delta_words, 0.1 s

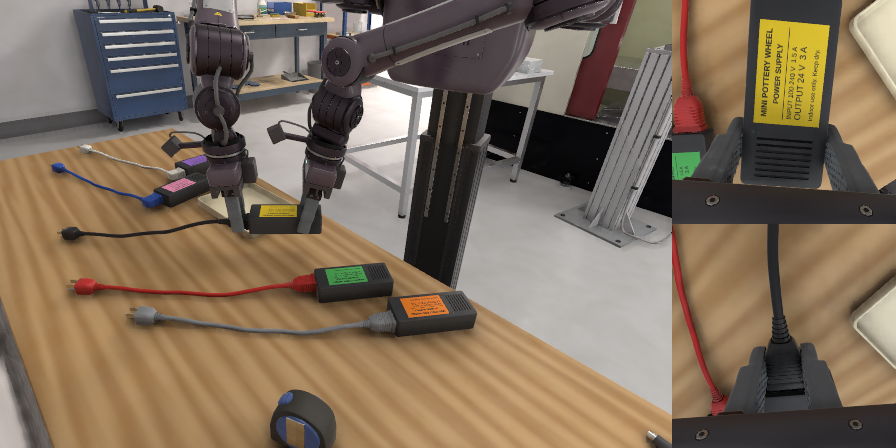R -162 382 657, 9 100 1, -6 0 100, 25. L -45 381 674, -26 97 -2, -7 0 100, 58. Base. Camera 472, 2 50 86, 100 -4 0

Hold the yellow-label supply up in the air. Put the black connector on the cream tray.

R left 13 down 1 away 1 tipnear 2 cw 1 tipleft 2 close 25 L right 9 down 2 away 2 tipright 1 close 10 B500500500
